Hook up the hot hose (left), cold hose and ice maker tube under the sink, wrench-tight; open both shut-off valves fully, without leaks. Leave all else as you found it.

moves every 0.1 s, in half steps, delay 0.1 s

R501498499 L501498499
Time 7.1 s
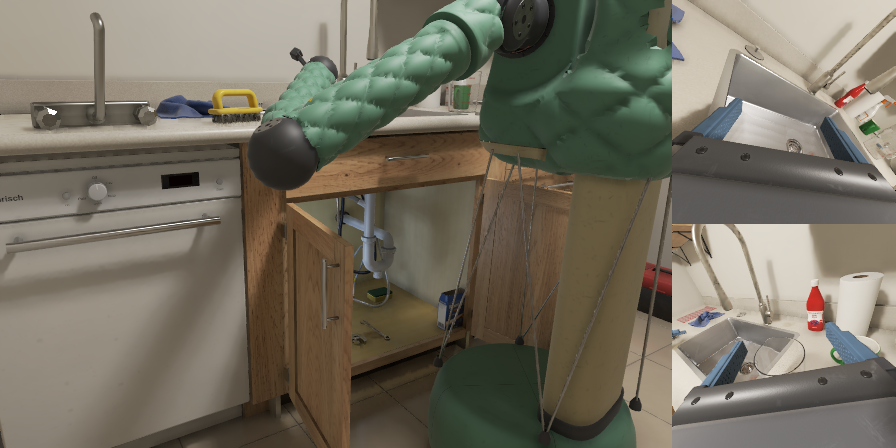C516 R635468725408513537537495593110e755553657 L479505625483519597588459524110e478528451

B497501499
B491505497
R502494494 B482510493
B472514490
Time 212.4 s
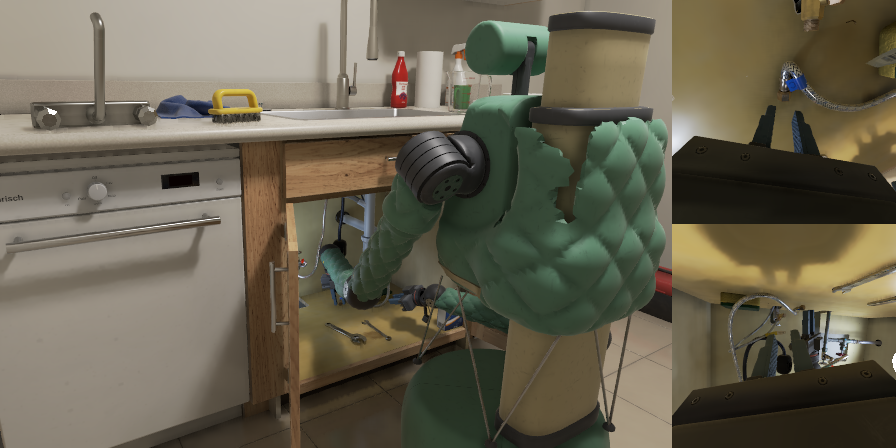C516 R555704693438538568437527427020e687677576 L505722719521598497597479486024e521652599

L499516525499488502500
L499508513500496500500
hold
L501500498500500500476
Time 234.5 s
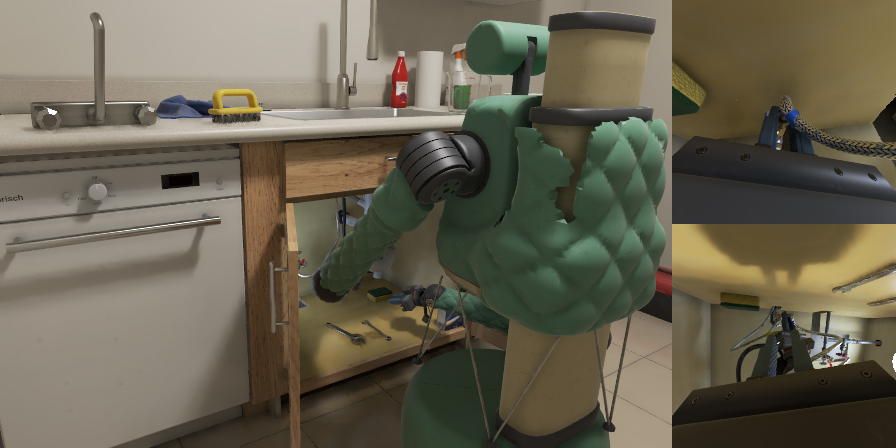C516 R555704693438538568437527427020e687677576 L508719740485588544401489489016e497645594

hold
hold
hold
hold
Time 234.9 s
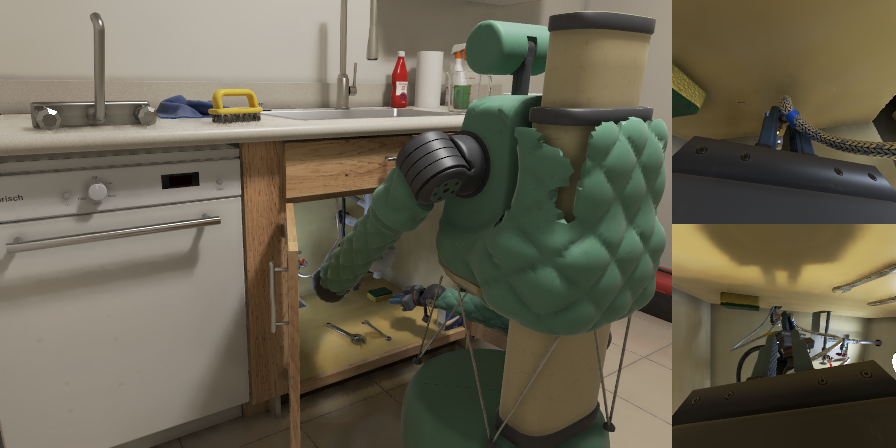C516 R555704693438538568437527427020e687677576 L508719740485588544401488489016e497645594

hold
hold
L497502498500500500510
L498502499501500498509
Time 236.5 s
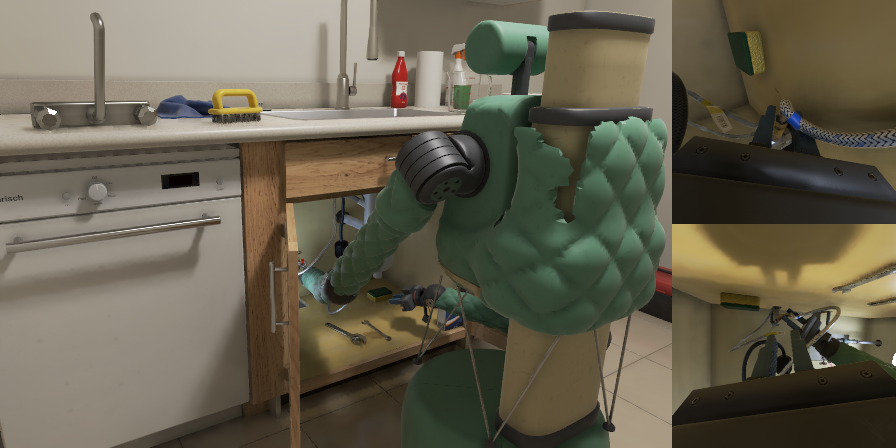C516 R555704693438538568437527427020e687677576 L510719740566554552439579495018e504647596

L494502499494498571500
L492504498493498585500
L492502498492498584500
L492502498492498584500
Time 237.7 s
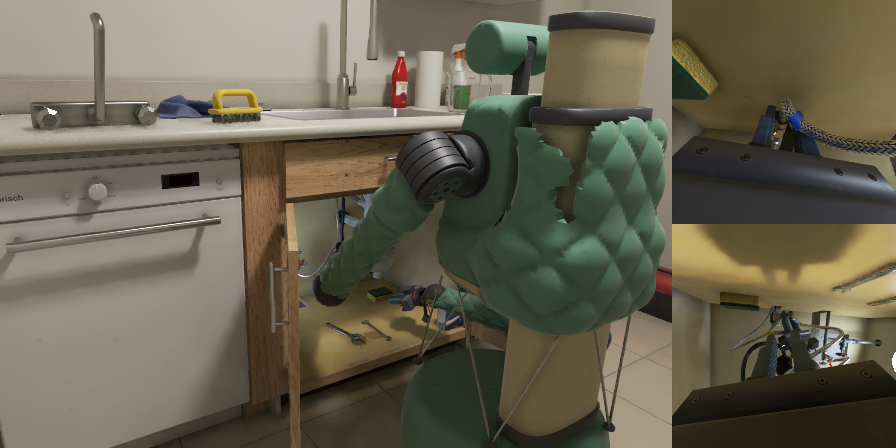C516 R555704693438538568437527427020e687677576 L509720740512587548402519490024e498648590

L507492500509502412500
L505494499507502415484
L505492499507502441500
L505494499504500481500
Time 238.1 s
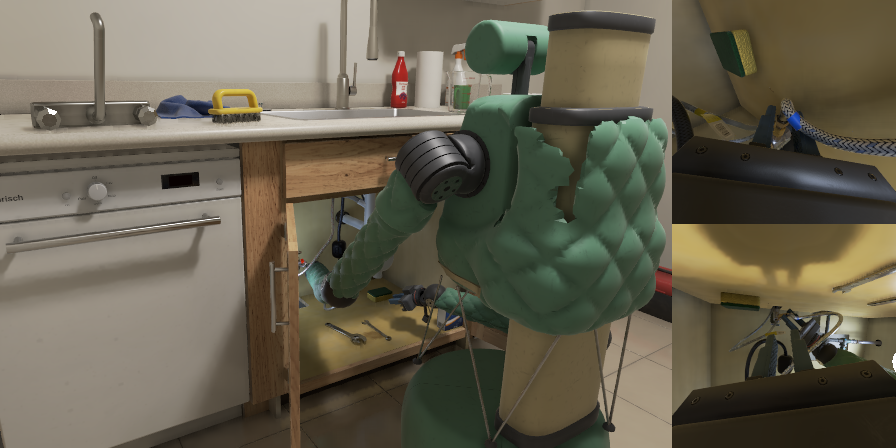C516 R555704693438538568437527427020e687676576 L510719740560561552432573494024e504648594

L500496500498500527500
L494502499492498563500
L492504498492498584500
L492504498494498587500
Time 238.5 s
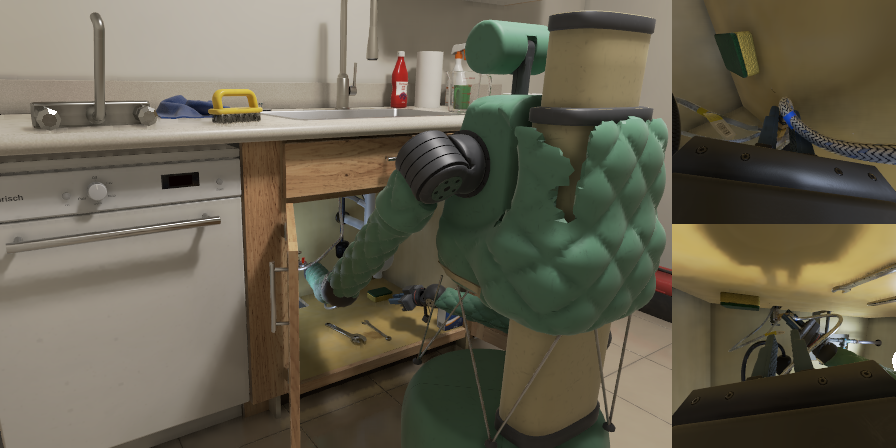C516 R555704693438538568437527427020e687676576 L510719740552569550423564493016e503649592

L492502498495498586500
L492502498493500585500
L494500499494500569510
L496498500498500538509
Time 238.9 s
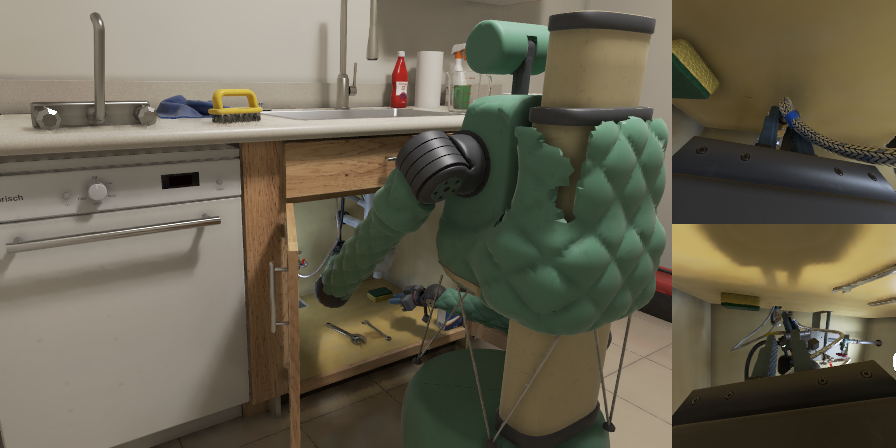C516 R556704693438538568437527427020e687676576 L509720740500589546401505489016e499647591

L498500499501502498500
L504500498506502455500
L507496500509502426500e505520477
L505496499511500413500e528526484
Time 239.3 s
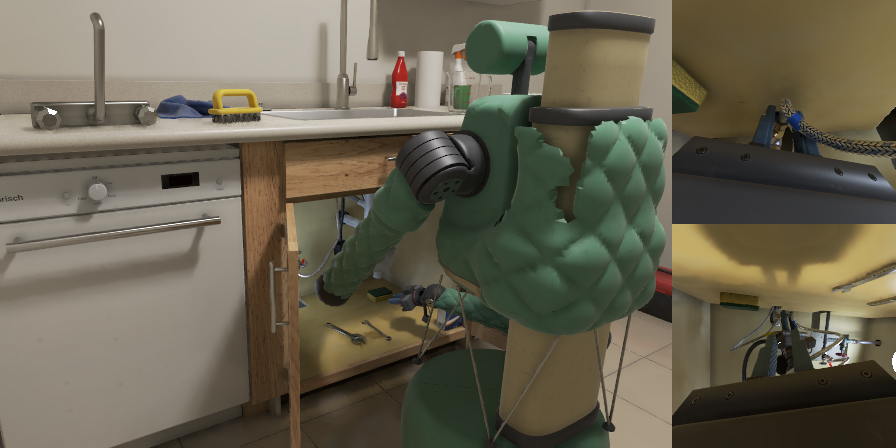C516 R555704693438538568437527427020e687676576 L508720740496589546401501489025e499647591

L509492501512502411500
L508494498510502413500
L505492499508502414484
L505492499507502434500
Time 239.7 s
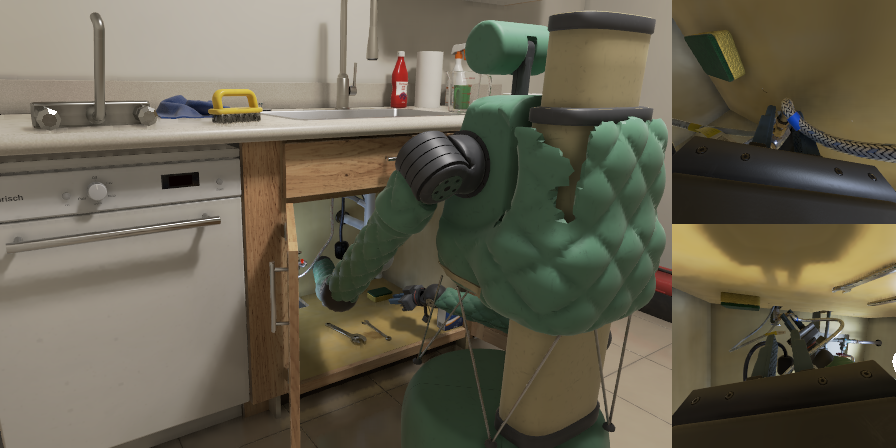C516 R555704693438538568437527427020e687677576 L510720740547572551419558492024e504650591

L504492500
L501498498499500513500
L497502498493498554500
L495504497493498578500
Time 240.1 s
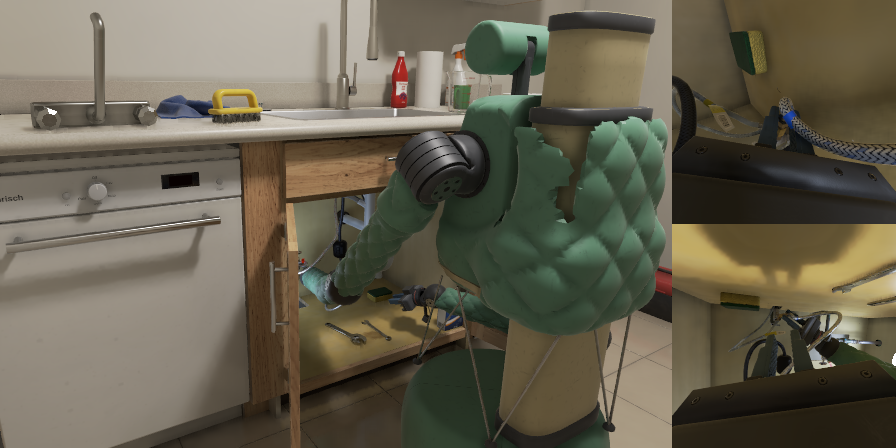C516 R555704693438538568437527427020e687677576 L510719740563558552435576495016e506648595

L492504498492498586500
L492504498494498580500
L497502498498500550500
L498500499
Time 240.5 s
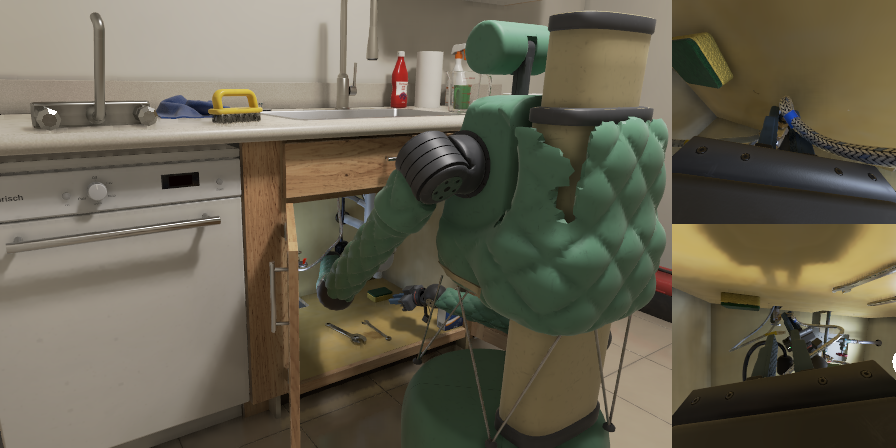C516 R556704693438538568437527427020e687677576 L509720740519586548404527489016e500649590

L499500497501500503500
hold
hold
L499500497500500500500
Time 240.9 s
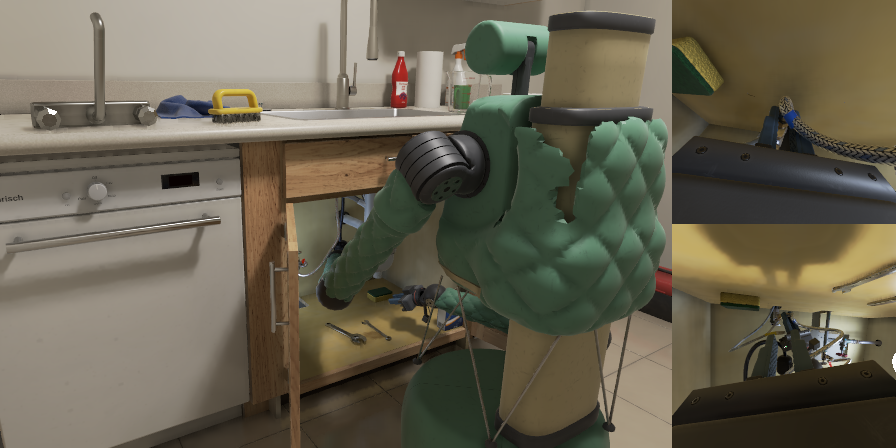C516 R555704693438538568437527427020e687677576 L509720740512587547402519490016e500649590

hold
hold
L495502497495498535500
L492502498494498564500
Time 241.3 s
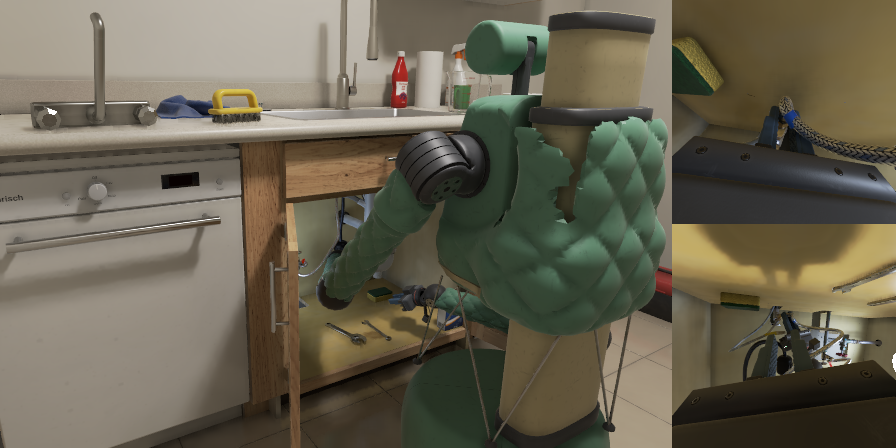C516 R555704693438538568437527427020e687677576 L509720740512587547402519490015e500649590

L494500499495500551500
L498500499500502516500
hold
hold
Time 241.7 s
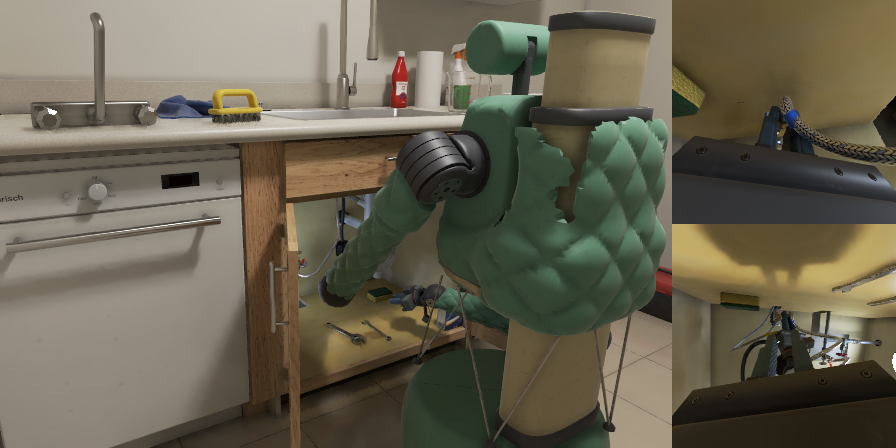C516 R555704693438538568437527427020e687677576 L508720740485588545401488489016e502648593

hold
hold
hold
hold
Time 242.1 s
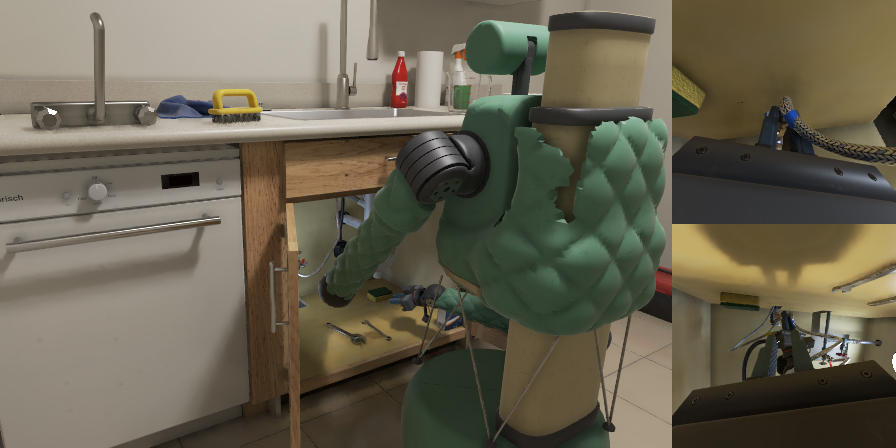C516 R555704693438538568437527427020e687677576 L508720740485588545401488489016e502648592

hold
hold
L497500498500498500510
L499500497501498494509
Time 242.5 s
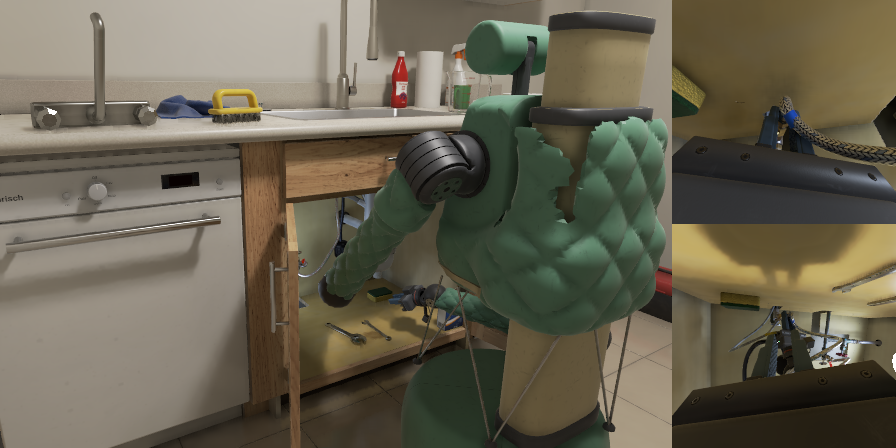C516 R555704693438538568437527427020e687677576 L508720740485588545401488489015e502648592

L503502499512500465500
L505502499521500434500
L503496499522500417500e527534467
L507494500516500412500e562534491
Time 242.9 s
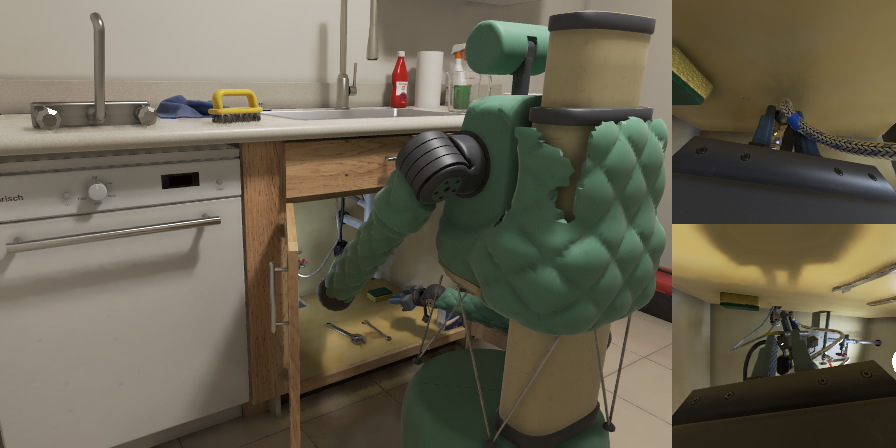C516 R555704693438538568437527427020e687677576 L509720740504586550401511489025e500650588

L510496499509502412500
L507496500500508414500
L507492500498510426484
L507490500500506458500
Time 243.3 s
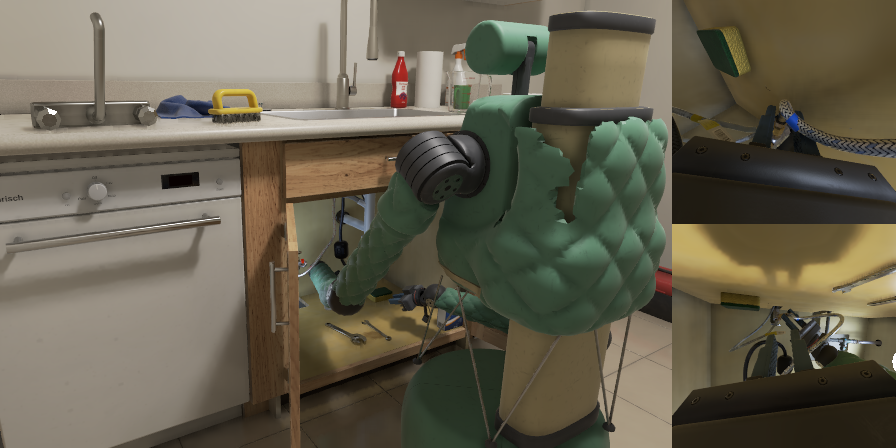C516 R555704693438538568437527427020e687677576 L510720740553565554426567493024e508652592

L502496497500502500500
L498502496495498544500
L495504497493498573500
L493504496492498586500
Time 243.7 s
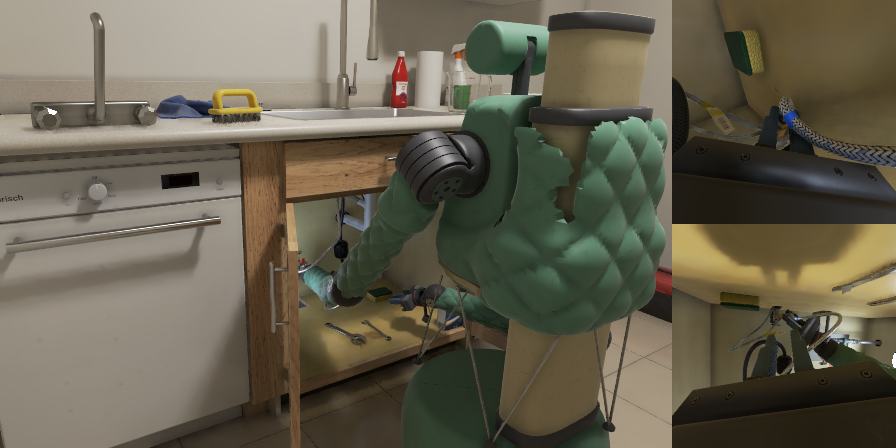C516 R555704693438538568437527427020e687677576 L510719740559563552430571494016e508650595

L493504496491498588500
L493502496492498586500e500502500
L493502496494500583510
L495500497496500561509
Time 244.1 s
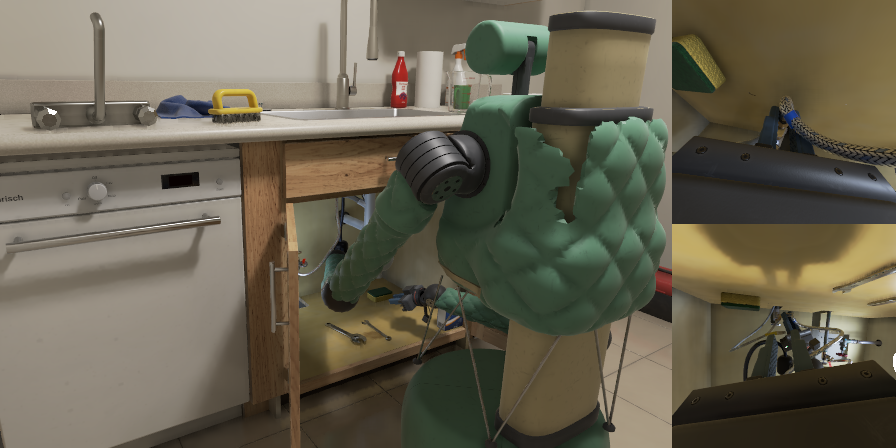C516 R556704693438538568437527427020e687677576 L509720740508588546402515489016e504651590

hold
L503496499510502480500
L507498500521502442500
L505496499523500420500e515526467
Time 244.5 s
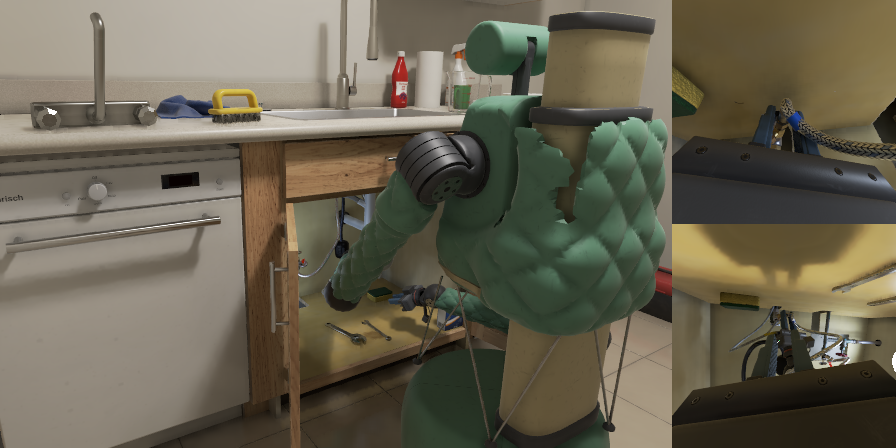C516 R555704693438538568437527427020e687677576 L508720740489588546401494489025e505651591

L508494502518500413500e552526492
L509494501512502411500e553508520
L508496498504506412500e530478551
L508492498498510417484
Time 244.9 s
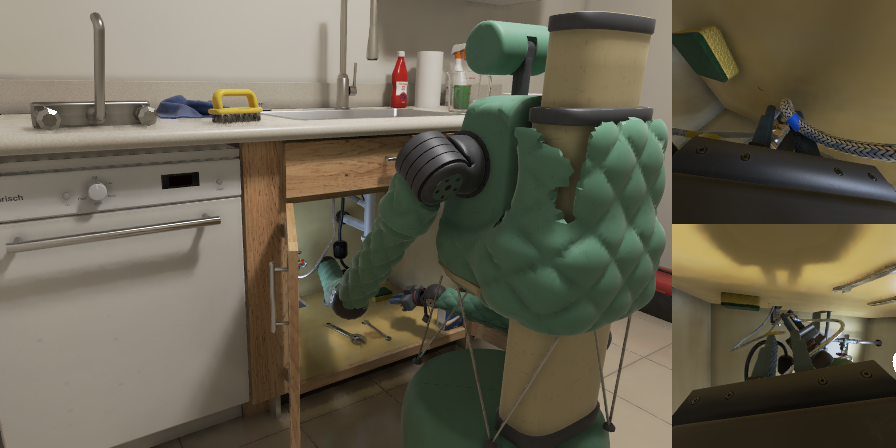C516 R556704693438538568437527427020e687677576 L510720740538574555414551492025e511655588

L507490500499508448500
L503492499500502488500
L497498498497500533500
L494502499493498566500
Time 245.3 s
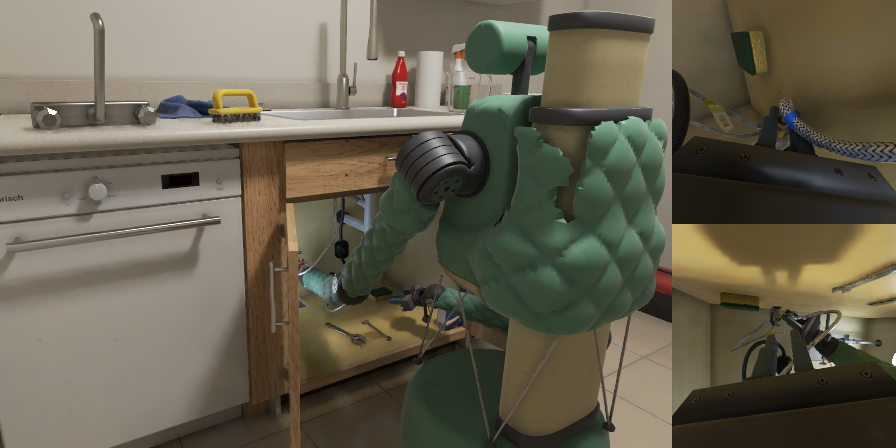C516 R555704693438538568437527427020e687677576 L511719740565555552438579495016e512649598

L492504498493498585500
L492504498494498592493
L490502497494498592500
L492500498494498587500
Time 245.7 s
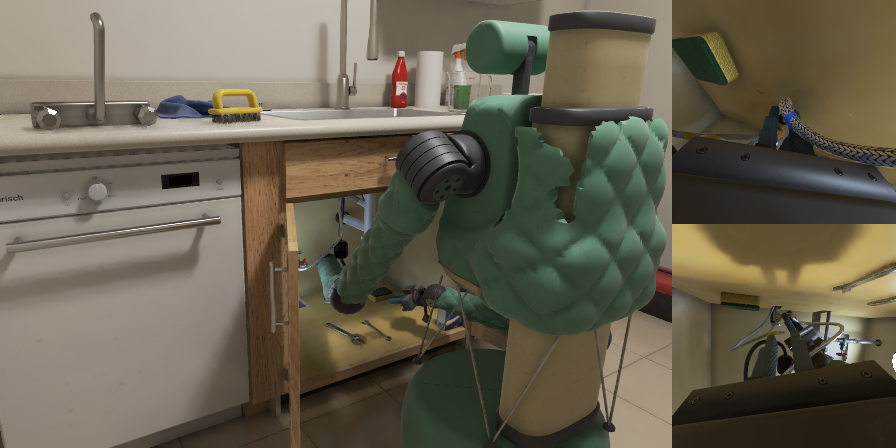C516 R556704693438538568437527427020e687676576 L510720740526584548407534490016e509653590

L494498499496500565510
L497498498499502532509
L501500498507502488500
L507498500518502450500
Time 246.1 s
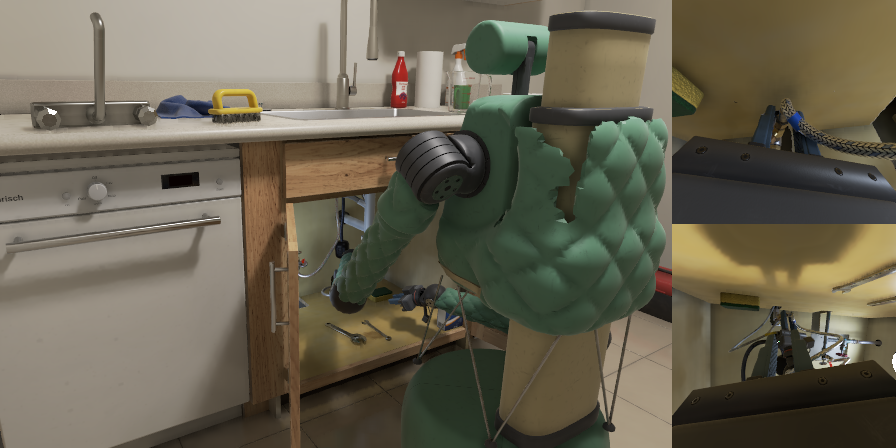C516 R555704693438538568437527427020e687677576 L508720740485588544401488489025e510653591

L507496500523500423500e509522470
L507494500519500414500e525518489
L509494501513500409500
L507492500505504410500
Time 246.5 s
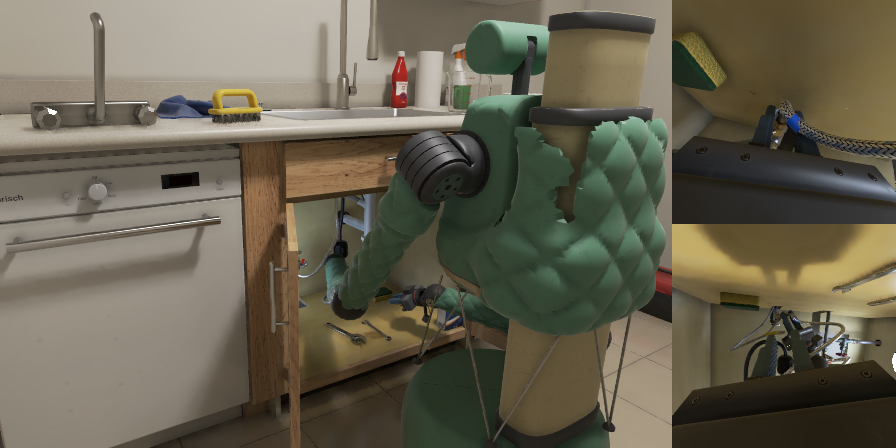C516 R555704693438538568437527427020e687677576 L509720740524581554406534490025e511656587

L507492500499510416484
L505490499499510443500
L504490500501504479500
L497498498497500524500
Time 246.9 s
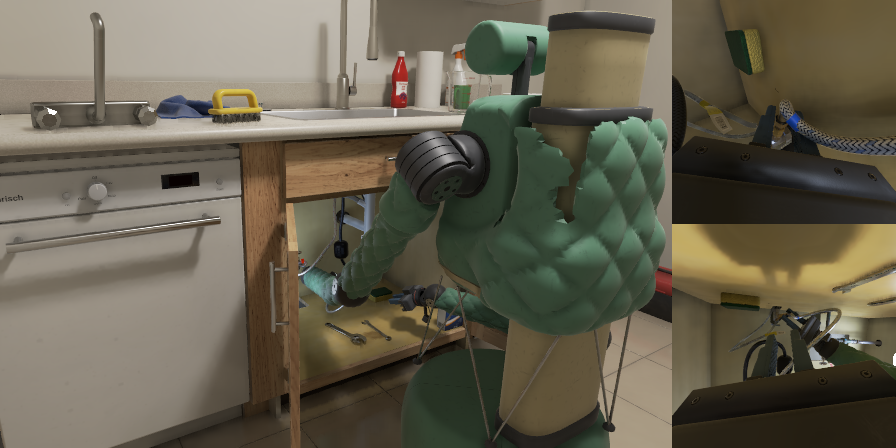C516 R555704693438538568437527427020e687677576 L511719740565555552438578495023e512649598

L494502499493498561500
L492502498493496585500
L492502498493498589493
L492500498494498587500
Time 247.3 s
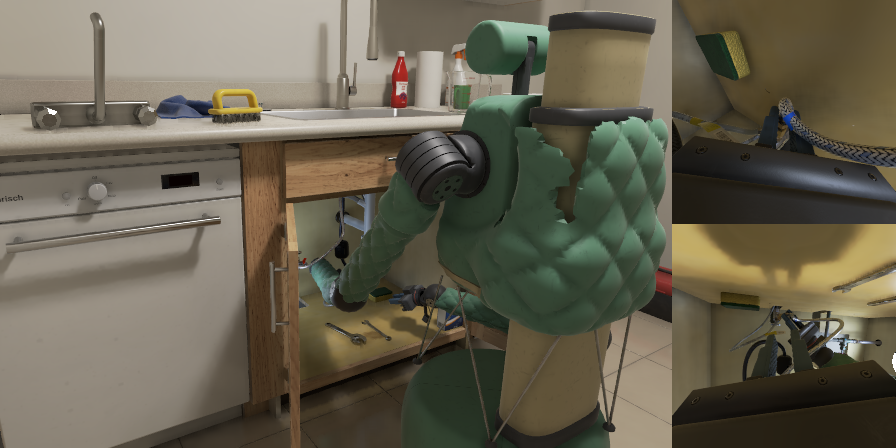C516 R556704693438538568437527427020e687677576 L510720740541577550415551491016e510652592

L492500498494500587500
L492498498494500571500
L496496500498500538500
hold
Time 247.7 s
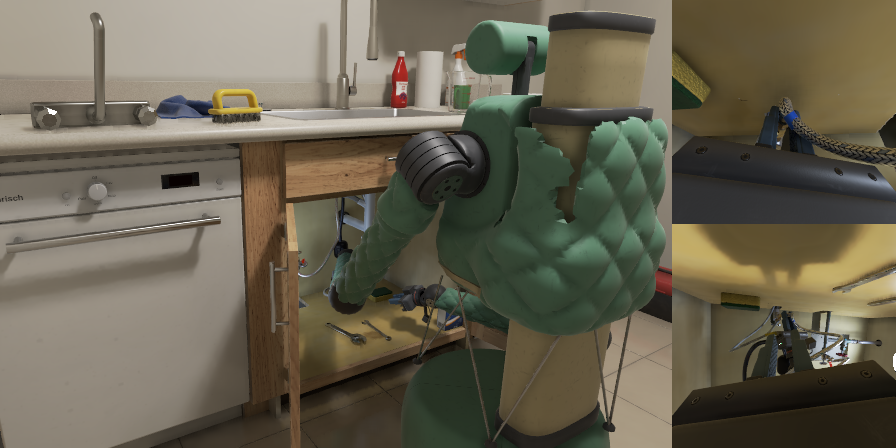C516 R555704693438538568437527427020e687677576 L508720740489589544401493489016e509653591

hold
hold
hold
hold
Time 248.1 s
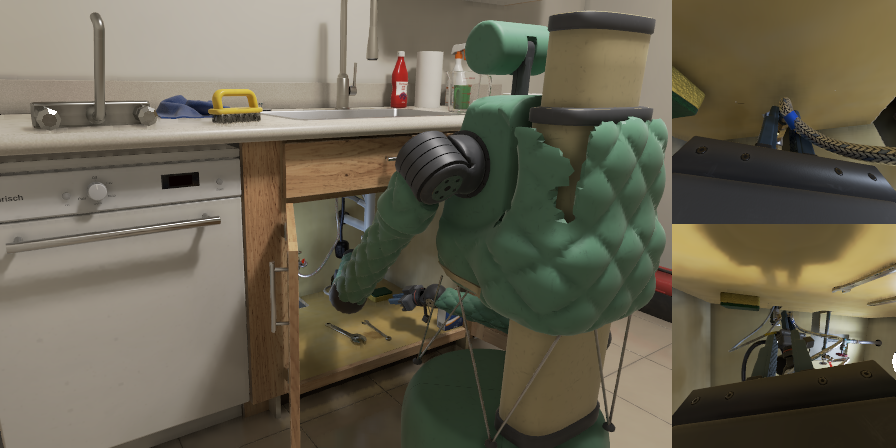C516 R555704693438538568437527427020e687677576 L508720740485588544401488489016e510653591

hold
hold
hold
hold
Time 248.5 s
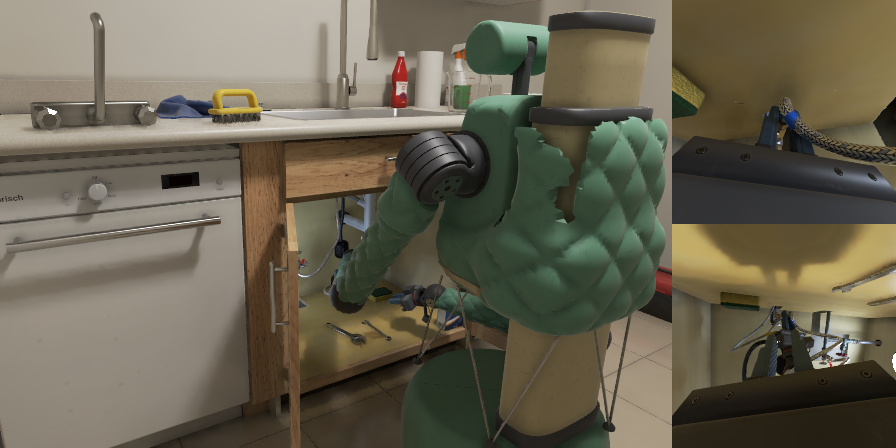C516 R555704693438538568437527427020e687677576 L508720740485588544401488489016e510653591

hold
hold
hold
hold
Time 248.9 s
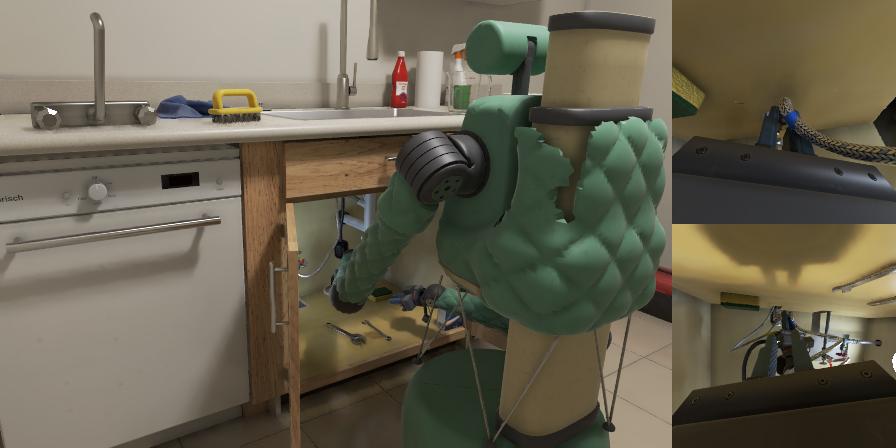C516 R555704693438538568437527427020e687677576 L508720740485588544401488489016e510653591

hold
hold
hold
hold
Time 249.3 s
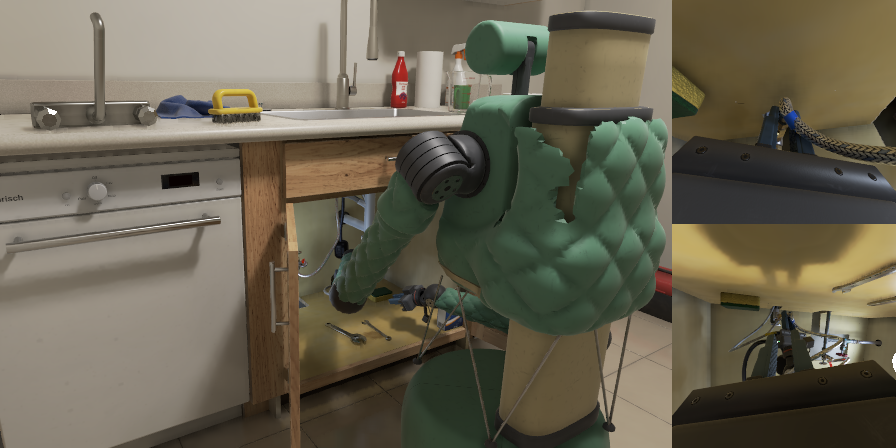C516 R555704693438538568437527427020e687677576 L508720740485588544401488489016e510653591

hold
Le491494504
Le470484507
Le454474510
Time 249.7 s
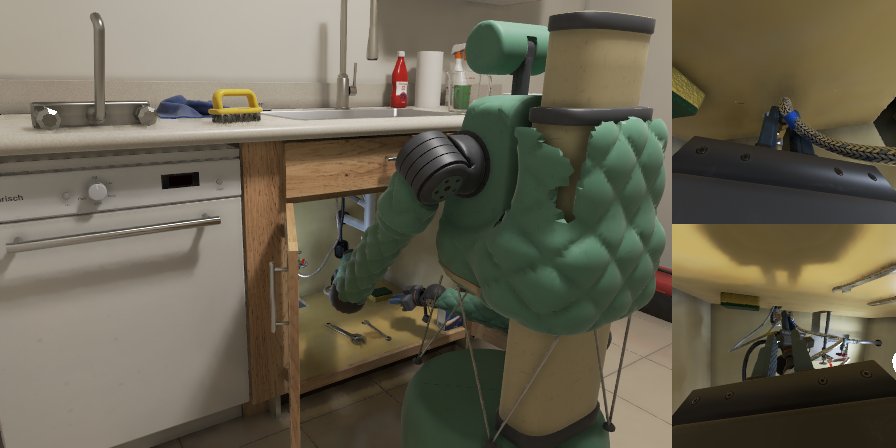C516 R555704693438538568437527427020e687677576 L508720740485588544401488489016e509652592

Le451468512
Le451464515
Le455464517
Le468472514
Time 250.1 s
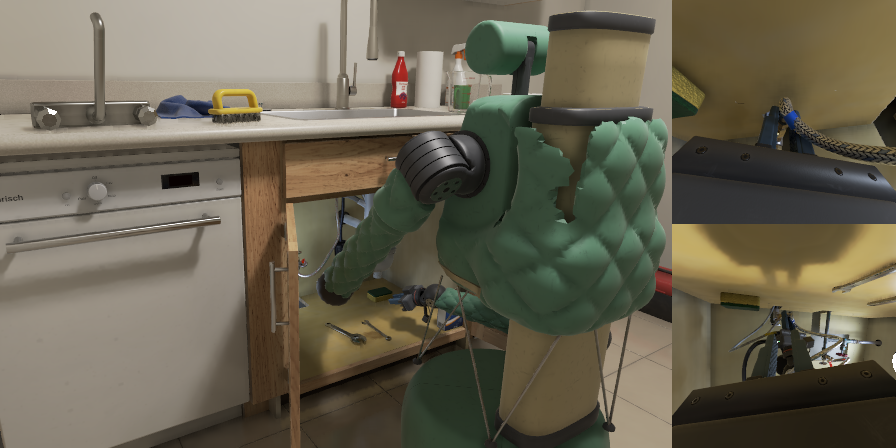C516 R555704693438538568437527427020e687677576 L508720740485588544401488489016e499646594

hold
hold
hold
L498496499502500501510
L498498499501500494509
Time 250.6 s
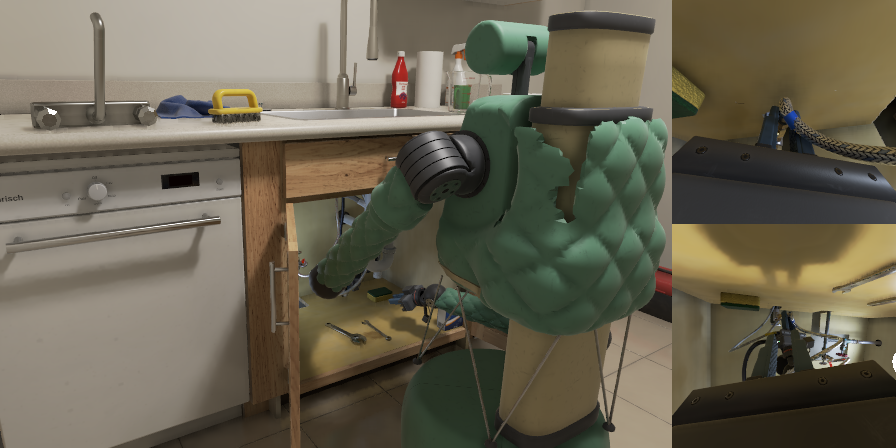C516 R555704693438538568437527427020e687677576 L508720740485588544401488489016e494642595

L501498498502500466500
L504498498503500437500
L505496499505500421500
L509492501508502416500
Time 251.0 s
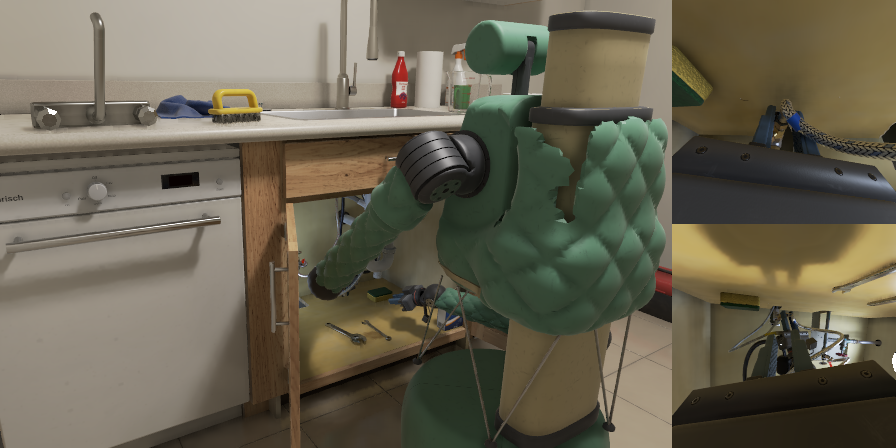C516 R555704693438538568437527427020e687677576 L509721740505589545401510489024e493643593

L507490500511502416500
L505492499514500415500
L503492499512498421485
L504492500508498451500
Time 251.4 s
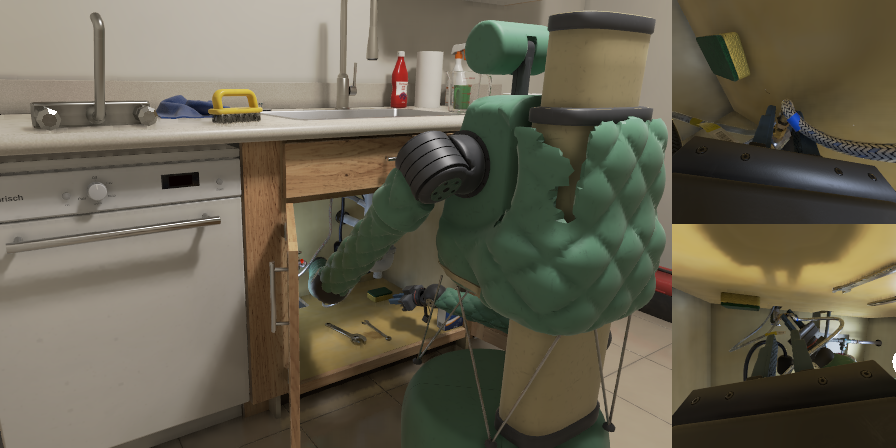C516 R555704693438538568437527427020e687677576 L510720740553569549424564493024e498646593

L502494501503498490500
L496500500497498536500
L494502499494498569500
L492502498494496580493
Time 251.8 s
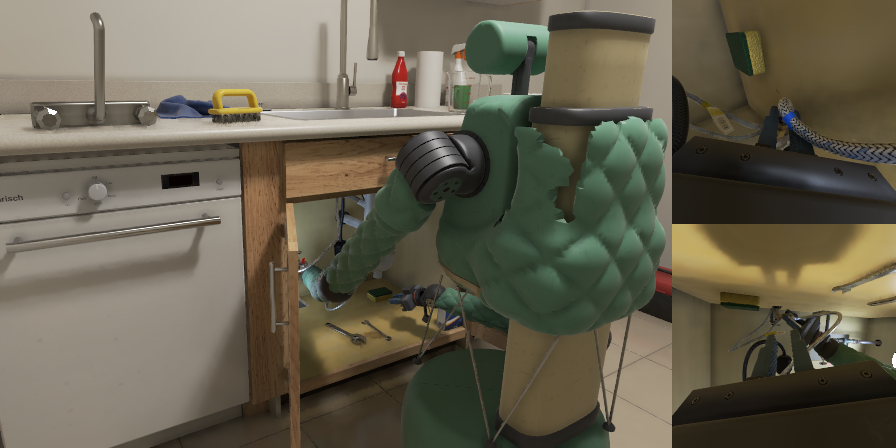C516 R555704693438538568437527427020e687676576 L511719740560562551431572494016e500646594

L492502498494498580500
L492500498494500580500
L492500498494500580500
L494498499495500570510
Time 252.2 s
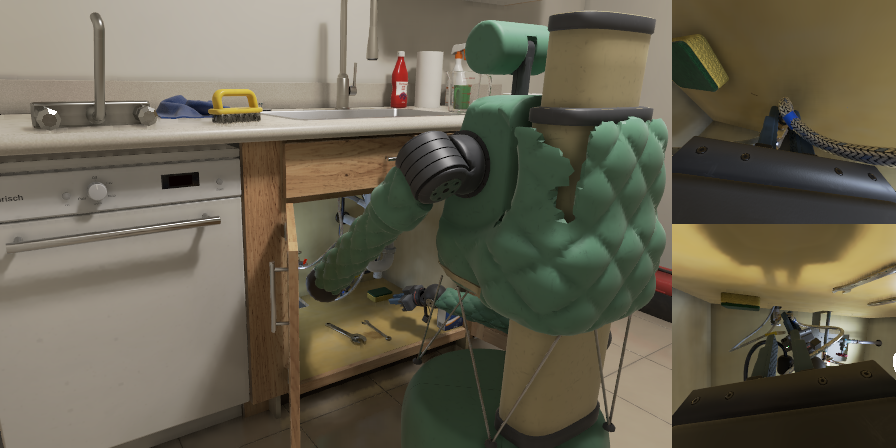C516 R556704693438538568437527427020e687677576 L509720740513587547403520489016e492643592

L496496500500500539509
L503498499501502498500
L505498496501502456500
L507498497503502429500
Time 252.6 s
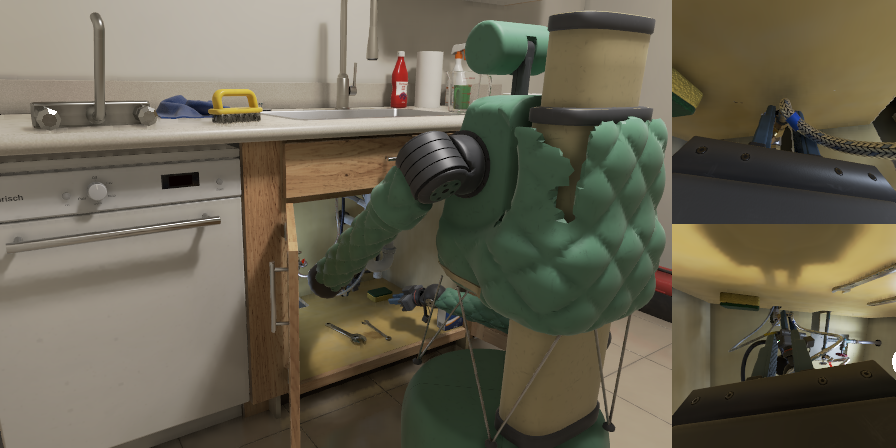C516 R555704693438538568437527427020e687677576 L508720740487588545401491489025e493642595

L507496497506502417500
L509492501509502415500
L508490502510500413500
L507490500512500414500
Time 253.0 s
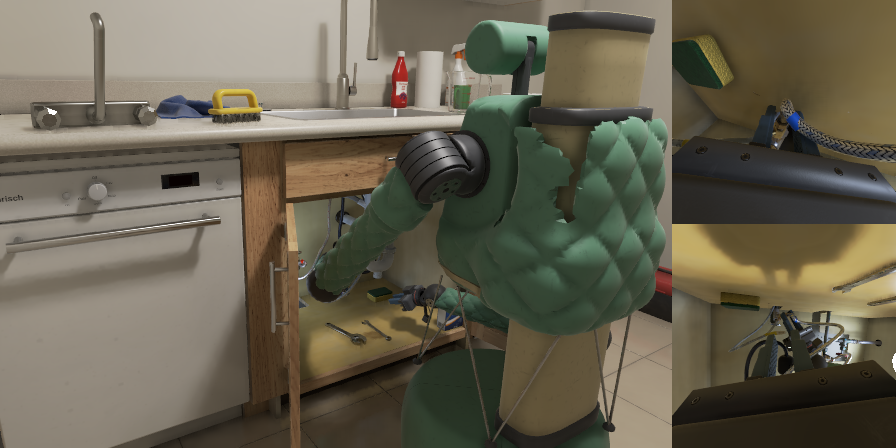C516 R555704693438538568437527427020e687677576 L510720740534581547410543491024e493644592

L505492499513498428484
L504494500508498460500
L500494500502498504500
L496500500497498547500
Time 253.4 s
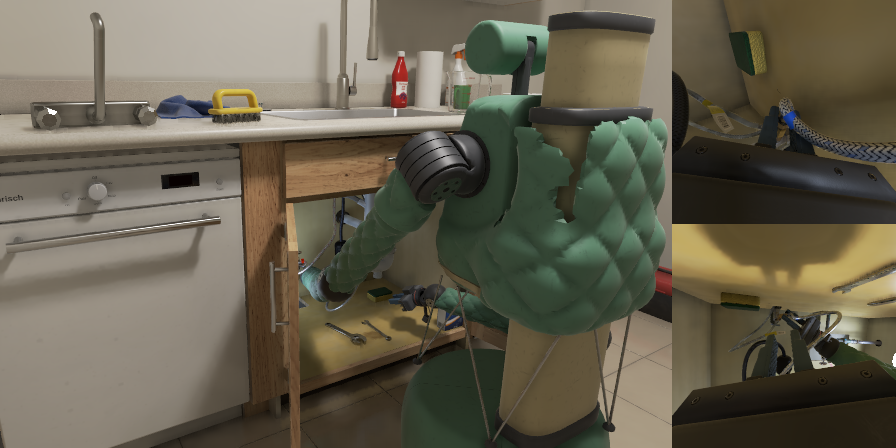C516 R555704693438538568437527427020e687677576 L511719740566555552439579495016e501645596

L492502498493498573500
L492502498494498580500
L492502498494498580500
L492500498494500580500
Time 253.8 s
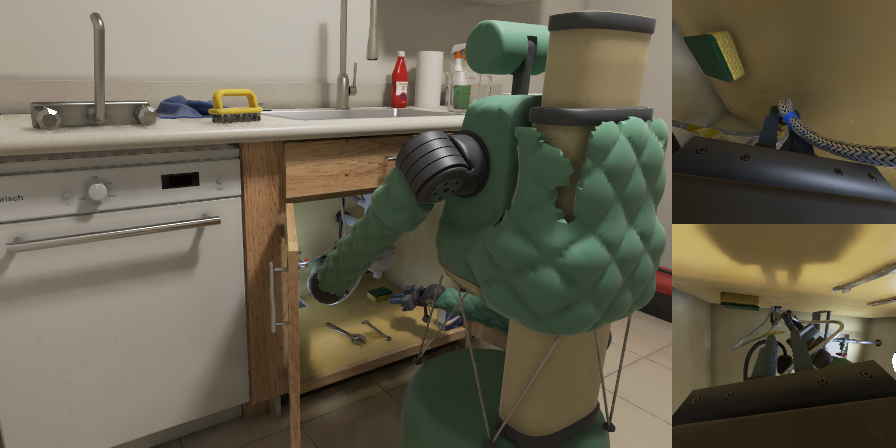C516 R555704693438538568437527427020e687676576 L510720740535580549411544491016e493644591

L492500498493500582510
L494498499495500562509e511486528
hold
L503496499500502484500
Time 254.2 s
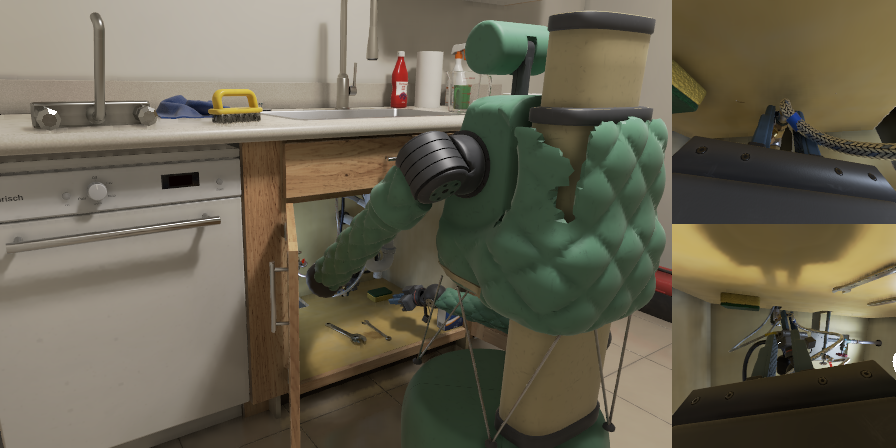C516 R555704693438538568437527427020e687677576 L508720740486589544401491489026e492641596

L508498498503502445500
L508496498504502423500e509522477
L507492500508502414500e530530481
L510492499509502412500e542526497
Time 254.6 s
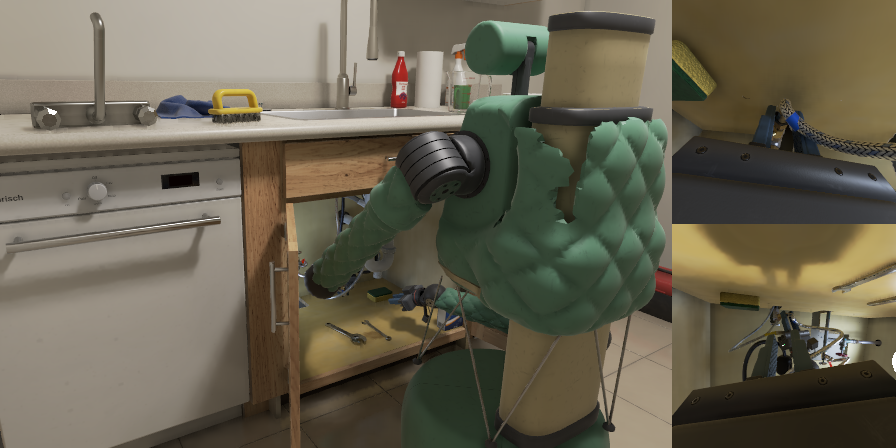C516 R555704693438538568437527427020e687677576 L509720740512588545402518490024e492642593

L507492500510500413500
L505492499513498412484
L506490501513498440500
hold
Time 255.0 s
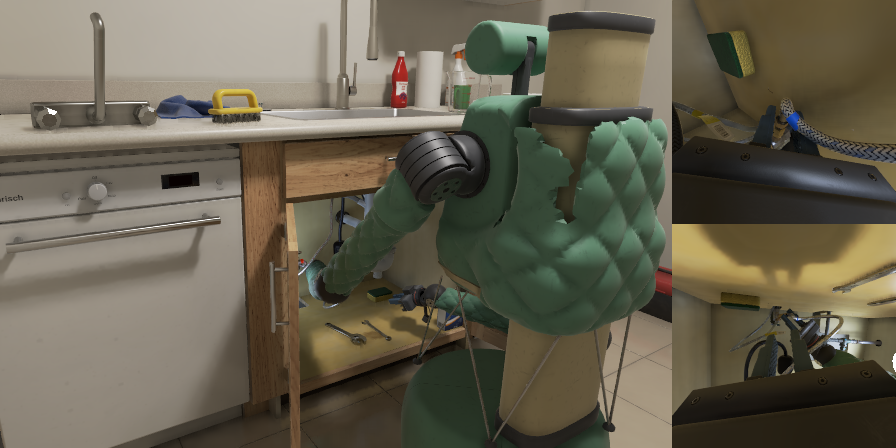C516 R555704693438538568437527427020e687677576 L510719740559563550430571493024e500646595

L498500499499498521500
L497502498494498560500
L495504497494498580500
L493504496494498580500
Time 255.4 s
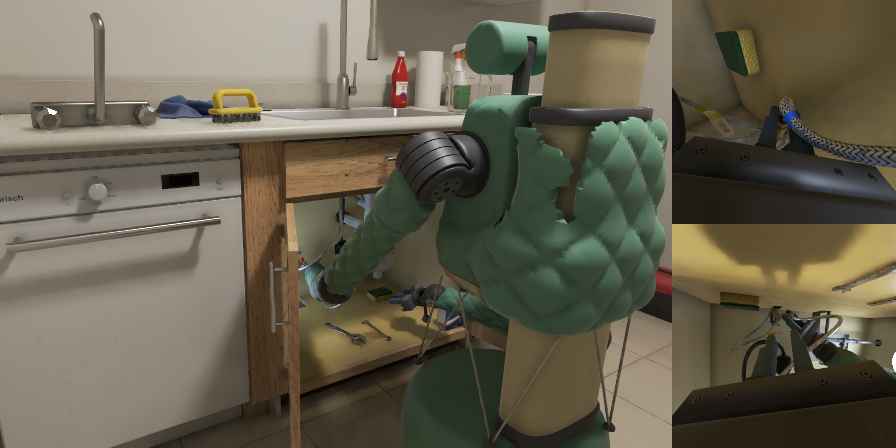C516 R555704693438538568437527427020e687677576 L510719740553568551424564493016e498646593

L493504496493498582500
L493504496493500582500
L494502499493500578500
L497500498496500549500
